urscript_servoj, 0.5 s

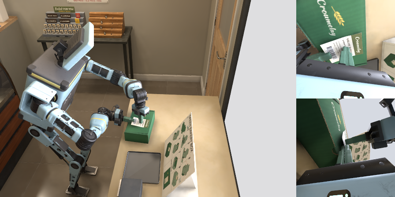R joints 87 19 -102 110 -25 -96 10, 535 -36 92, 99 -1 -14, 14 0 99, 0. L joints 97 -3 -62 58 60 -96 113, 593 -36 95, 3 -11 -99, 87 -48 8, 0. Torso joints 404. Base. Camera 894 -1256 1259, -16 77 -61, 98 18 -2
servoj([1.5162, 0.3362, -1.7851, 1.9232, -0.4409, -1.6799, 0.1803]) # right
rq_move(255) # right
servoj([1.6895, -0.0465, -1.0785, 1.0087, 1.0403, -1.6723, 1.9764]) # left
rq_move(255) # left
set_torso([0.404])
set_base([0.000, 0.000, 0.0000])

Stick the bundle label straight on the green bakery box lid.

servoj([1.5145, 0.3354, -1.7863, 1.9201, -0.4476, -1.6794, 0.1808]) # right
rq_move(225) # right
servoj([1.6843, -0.0470, -1.0815, 1.0032, 1.0376, -1.6638, 1.9727]) # left
set_base([0.000, 0.000, -0.0001])
